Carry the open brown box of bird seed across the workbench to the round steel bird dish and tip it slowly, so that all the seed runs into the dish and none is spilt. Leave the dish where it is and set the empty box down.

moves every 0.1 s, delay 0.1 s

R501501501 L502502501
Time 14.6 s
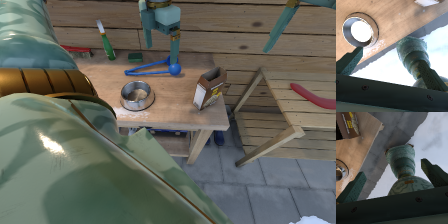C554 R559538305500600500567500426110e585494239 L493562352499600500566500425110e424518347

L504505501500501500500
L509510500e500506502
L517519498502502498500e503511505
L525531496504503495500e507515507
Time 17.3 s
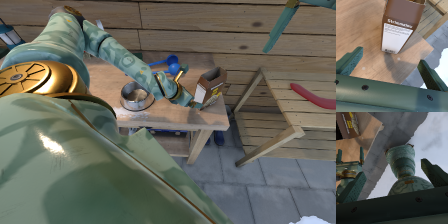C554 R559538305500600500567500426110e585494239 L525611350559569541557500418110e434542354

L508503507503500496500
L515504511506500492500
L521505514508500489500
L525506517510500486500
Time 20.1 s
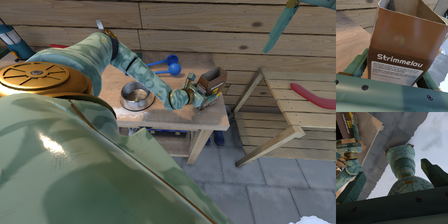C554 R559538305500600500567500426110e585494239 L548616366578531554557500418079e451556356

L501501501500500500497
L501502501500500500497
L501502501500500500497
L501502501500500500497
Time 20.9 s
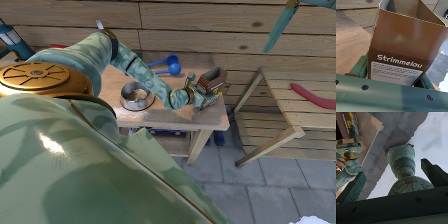C554 R559538305500600500567500426110e585494239 L548616366579531554557500418067e451556356

L501502501500500500497
hold
L501502501500500501497
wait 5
L500503501
hold
hold
L500499501
L500493501
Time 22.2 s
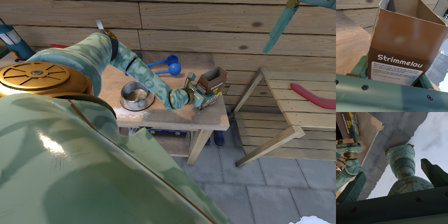C554 R559538305500600500567500426110e585494239 L547616366579531554556500417066e451556356

L498481503e488486501
L494470505e481479501
L485463510501500501500
L476463515501501503500
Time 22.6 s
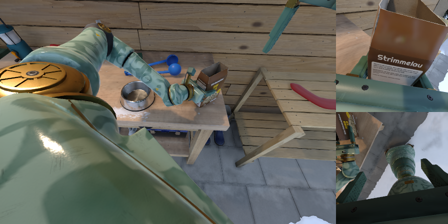C554 R559538305500600500567500426110e584494239 L545606367578532554557500417066e444549356

L466466520502501505500
L458472522502501507500
L452479522502501508500
L450484521502502508500
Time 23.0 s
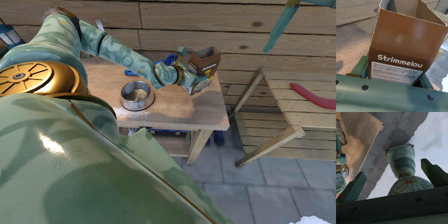C554 R559538305500600500567500426110e584494239 L530593374576538553555507417066e422541348

L448489519502502508500
L447493517503501507500
L445496515503501507500
R502501501 L444497514502501508500
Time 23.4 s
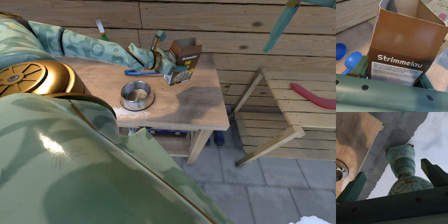C554 R559538305500600500567500426110e585494239 L508589381573545551551515415066e402539333

L443498512502501508500
L443499511503501508500
L443500508503501508500
L442501506503501508500
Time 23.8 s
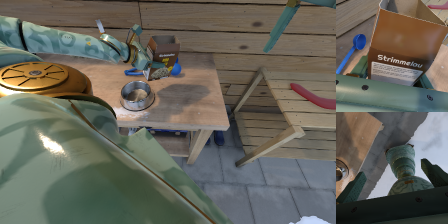C554 R559538305500600500567500426110e585494239 L484588385569551551546522414066e395525320

L443503503503501508500
L443504501503501508500
L443504498502501508500
L442505496502501508500
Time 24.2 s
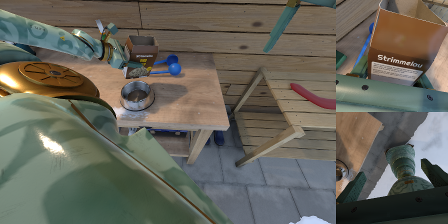C554 R559538305500600500567499426110e585494239 L460589385565556551541530414066e394512311

L444505494502501508500
L444506492502501508500
L448506491502501507500
L454505490502501506500
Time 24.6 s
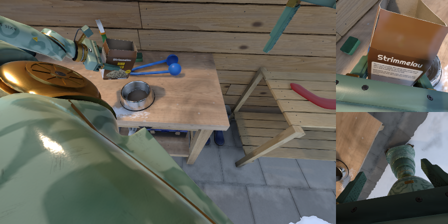C554 R559538305500600500567500426110e585494239 L437590382560561551536537414066e393506304

L467504492501501505500
L480503495501500504500
L492502499
hold
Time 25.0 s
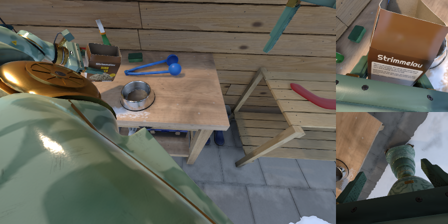C554 R559538305500600500567500426110e585494239 L424591379557564552533541415066e393505301

hold
hold
hold
hold
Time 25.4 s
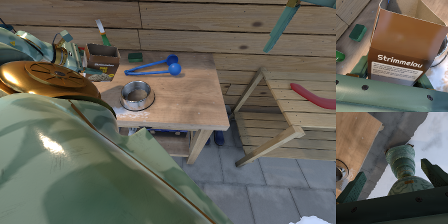C554 R559538305500600500567499426110e585494239 L424591379556564552533541415066e393505301

L501499500
hold
hold
hold
L501500502501501502500
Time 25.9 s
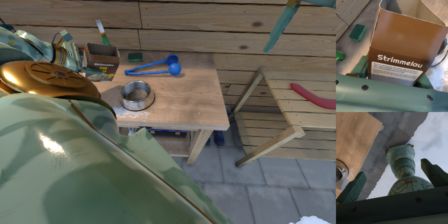C554 R559538305500600500567499426110e585494239 L424591379556564552533541415066e393505301

L501501504502502504500
L501503507503504507500
L500505509504506511500
L500508510505508513500
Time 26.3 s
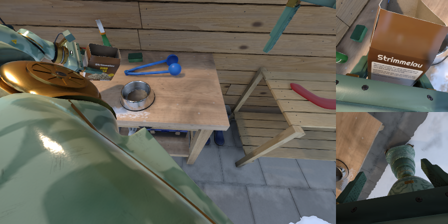C554 R559538305500600500567499426110e585494239 L424592382553567551524547415066e394505303

L501512511506508514500
L503514511507508514500
L504516510508508514500
L505516510508508514500
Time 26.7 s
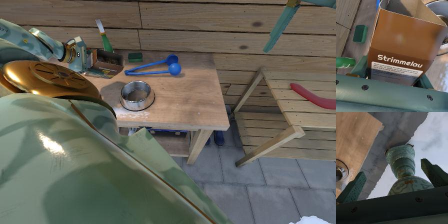C554 R559538305500600500567499426110e585494239 L424598386545572552503557418066e394507308

L506516509508509514500
L507514509509509514500
L508512508509508513500
L509508507509508512500
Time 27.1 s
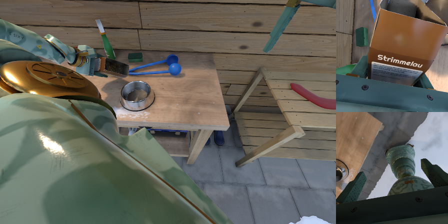C554 R559538305500600500567499426110e585494239 L426604389537574556481565427066e394512311

L510504506509508512500
L510499505509508512500
L510496504509507510500
L509495503509506509500
